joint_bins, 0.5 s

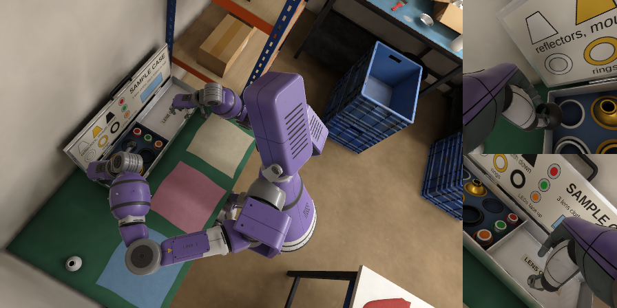R joints 53 24 -17 126 28 -105 21, 485 -151 142, 0 0 -100, 98 20 0, 22, tips 15 21 124, 15 73 125, 6 44 74, -10 40 66. L joints 102 46 -84 99 -136 81 -99, 594 217 117, 0 0 -100, -90 -43 0, 7, tips 15 -32 125, 15 -64 126, 7 -45 63, -10 -43 56. Torso joints 440. Base. Camera 253 411 1175, -3 -45 -89, -87 -42 25

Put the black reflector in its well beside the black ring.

128 128 128 128 128 128 128 59 128 128 128 128 128 128 128 128 128 128 128 128 130 88 126 115 123 147 147 0 128 128 128 128 128 128 128 128 128 128 128 128 128 128 128 128
